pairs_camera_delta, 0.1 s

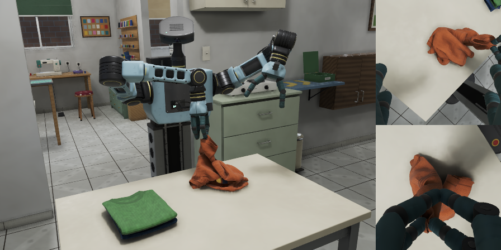R 53 39 1195, 10 99 12, 27 -14 95, 0, tips 19 -3 131, 19 7 132, -19 -5 128, -19 -20 129. L 280 -96 1134, -31 95 10, -93 -32 20, 112, tips 19 66 131, 19 -66 131, -19 -66 131, -19 66 131. Base. Camera 548, -4 -96 -27

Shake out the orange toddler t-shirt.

R: position x=+0 y=-7 z=-4 rotation rx=-0.8 ry=-1.1 rz=-0.5 thumb thumb_x=+0 thumb_y=+28 thumb_z=-20 index index_x=+0 index_y=-39 index_z=-32 middle middle_x=+0 middle_y=-29 middle_z=-27 ring ring_x=+0 ring_y=+35 ring_z=-19 | L: position x=+1 y=+0 z=+2 rotation rx=+1.0 ry=-2.5 rz=+0.4 | base forward=+0 left=+0 turn_left=+0.0
